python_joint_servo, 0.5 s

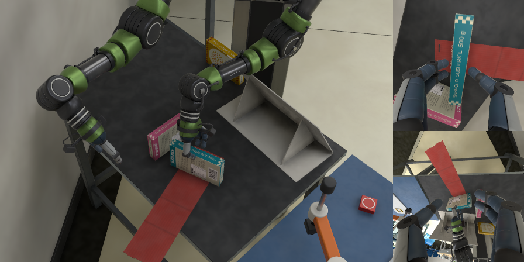R joints 27 56 45 51 -99 117, 708 -413 333, -11 27 -96, -63 -77 -15, 60, tips 0 -39 145, 12 38 146, -12 38 147. L joints -48 31 62 -25 -66 -150, 527 -193 139, -1 17 -98, 94 -34 -7, 37, tips 0 27 145, 12 -27 146, -12 -27 146. Torso joints 789. Base. Camera 1475 -70 1439, -62 -8 -78, -13 99 0
right.servo_j([0.467, 0.982, 0.790, 0.892, -1.725, 2.034])
right.gripper.move(0.060)
right.move_thumb(0.000, -0.039, 0.145)
right.move_index(0.012, 0.038, 0.146)
right.move_middle(-0.012, 0.038, 0.147)
left.servo_j([-0.843, 0.547, 1.081, -0.438, -1.145, -2.625])
left.gripper.move(0.037)
left.move_thumb(0.000, 0.027, 0.145)
left.move_index(0.012, -0.027, 0.146)
left.move_middle(-0.012, -0.027, 0.146)
torso.move(0.789)
base.move(0.000, 0.000, 0.000)

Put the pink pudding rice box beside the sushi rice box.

left.servo_j([-0.843, 0.547, 1.162, -0.423, -1.220, -2.662])
left.gripper.move(0.039)
left.move_thumb(0.000, 0.029, 0.146)
left.move_index(0.012, -0.028, 0.147)
left.move_middle(-0.012, -0.028, 0.146)
